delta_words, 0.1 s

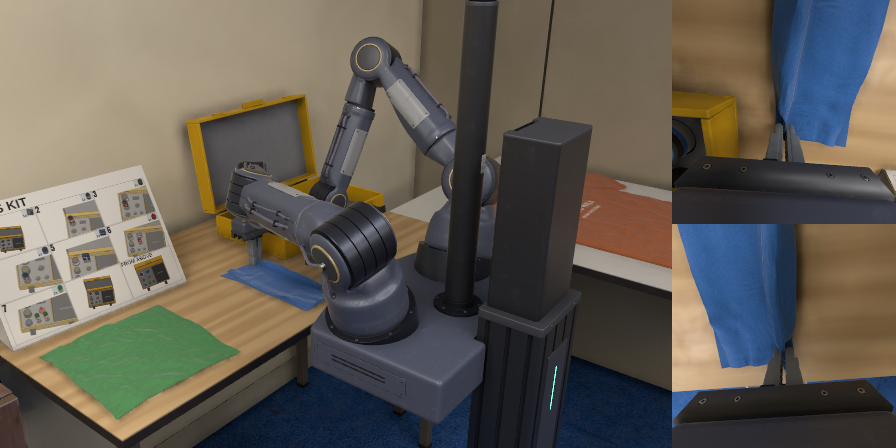R -15 763 1450, 0 100 0, 63 0 78, 4. L -202 762 1602, 0 100 0, -63 -1 -78, 4. Base. Camera 778, 0 38 92, 100 0 0

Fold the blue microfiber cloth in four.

R right 1 down 2 away 1 tipaway 0 open 8 L right 1 down 3 away 1 open 15 B500500500
